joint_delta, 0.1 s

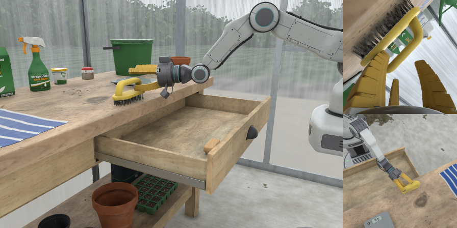R joints -19 60 81 -47 30, 766 240 250, 94 32 -7, -24 83 50, 67. Torso joints 457. Camera 144 1074 411, 47 -84 -28, -87 -49 1

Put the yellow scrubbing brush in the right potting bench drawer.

R503478537487499499
